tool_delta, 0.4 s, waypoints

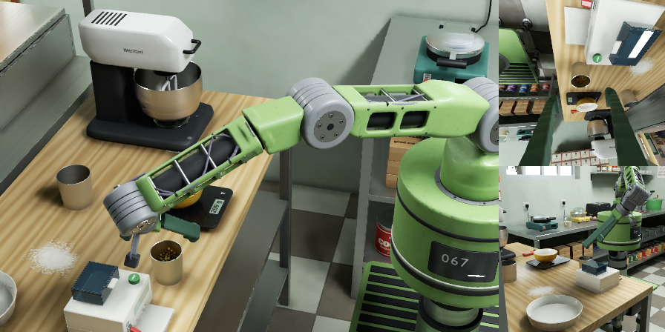R -221 1100 1291, 4 74 67, -100 0 6, 125. Camera 1276, -1 58 81, 100 2 0

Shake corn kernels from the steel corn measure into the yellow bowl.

done
